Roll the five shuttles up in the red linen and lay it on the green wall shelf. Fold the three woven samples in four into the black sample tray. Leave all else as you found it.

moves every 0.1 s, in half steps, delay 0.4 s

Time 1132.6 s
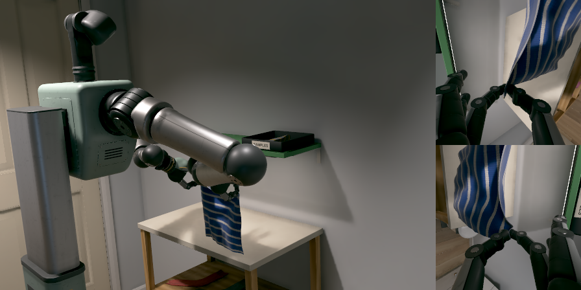C510 R514614630546557567533418547000t500494645i523584643m500505648r477577645e518563509 L479613669559557556458582461000t500505645i523423645m500494648r477423645e413553711

R507506504 L500506508
R504506504 L500506508
R503506503 L500506508
R503508503 L500506508
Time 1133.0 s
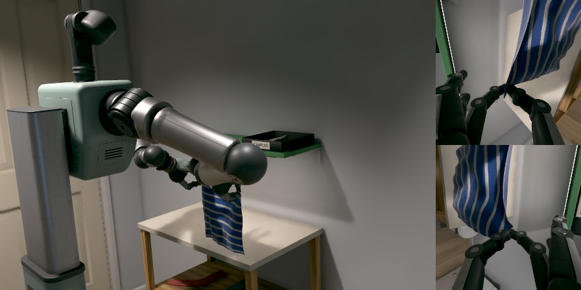C510 R516615631546557567533418547000t500494645i523584643m500505648r477577645e518562509 L480614671559557556458582461000t500505645i523423645m500494648r477423645e411554712

R506508503 L500508506
R503508503 L500508506
R501506501e503500506 L499506504
R500506500e504498507 L497504503
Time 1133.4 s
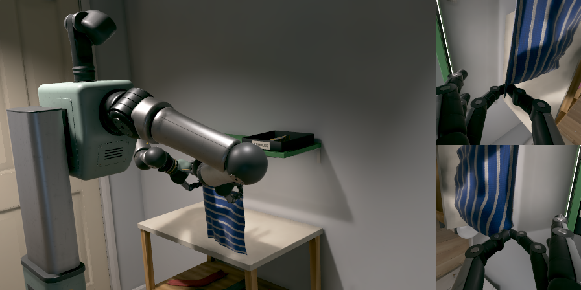C510 R518617632546557568533418547000t500494645i523584643m500505648r477577645e519562510 L481615673559557557458582461000t500505645i523423645m500494648r477423645e409555713

L497504500
R497502500 L497502500
hold
hold
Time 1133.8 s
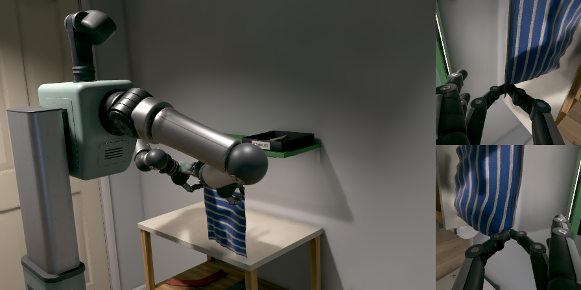C510 R519619632546557568533418547000t500494645i523584643m500505648r477577645e519562511 L481617674559557556458582461000t500505645i523423645m500494648r477423645e409556713

hold
hold
hold
R499504501 L499504504
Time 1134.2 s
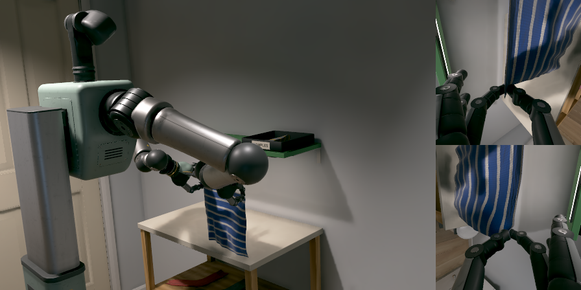C510 R519619632546557568533418547000t500494645i523584643m500505648r477577645e519562511 L481618674559557556458582461000t500505645i523423645m500494648r477423645e409556712

R502510504499500499500 L502510507
R506514508 L506514508
R510518510499500501500 L507518510497500500500
R510522512499500501500 L510522512
R510522512497500500500 L510524515499500501500
R512524514496500502500 L512524514497500503500
R513524515494500503500 L512524514497500503500
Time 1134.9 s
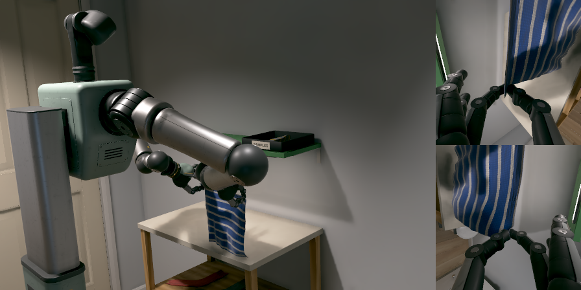C510 R520622633546558567533418548000t500494645i523584643m500505648r477577645e519564512 L483620675559558556458582461000t500505645i523423645m500494648r477423645e406560712

R513522515 L512522514497500503500
R515522514497500503500 L513522515496500502500
R513522515496500504500 L513522515496500502500
R513522515494500503500 L513522515497502503500
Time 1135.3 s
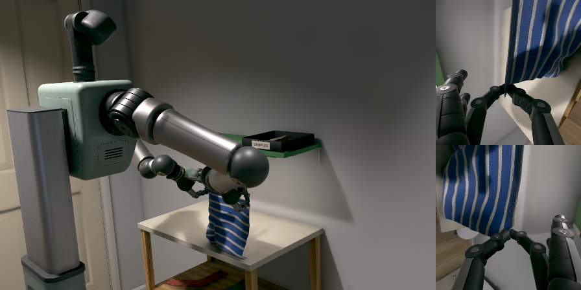C510 R524627637546560566534420549000t500494645i523584643m500505648r477577645e520566516 L486626678558560555457580459000t500505645i523423645m500494648r477423645e400570711

R515522514496500502500 L513522515497502503500
R513522515496500502500 L513522515497500503500
R513522515494500503500 L513522515497500503500
R516522515494500503500 L513522515494500503500
